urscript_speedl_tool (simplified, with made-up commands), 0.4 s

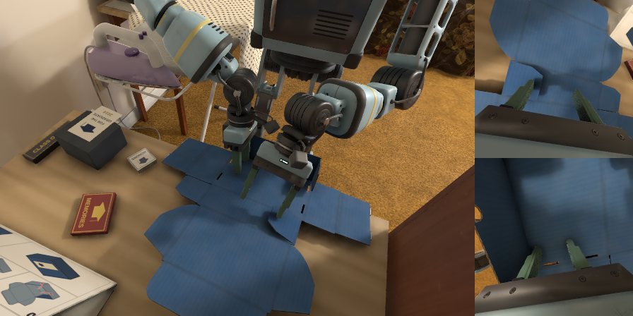R 36 550 426, 5 96 -29, -39 -25 -89, 49. L 77 496 279, -36 78 -51, -89 -14 43, 76. Base. Camera 565, 3 78 63, 100 -4 0

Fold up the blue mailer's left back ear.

right: speedl(in_tool([0.000, 0.000, 0.000, 0.00, 0.00, 0.00]), a=5)
right: rq_move(140)
left: speedl(in_tool([-0.005, 0.005, 0.012, 0.02, 0.00, 0.02]), a=5)
left: rq_move(78)
set_base([0.000, 0.000, 0.000])
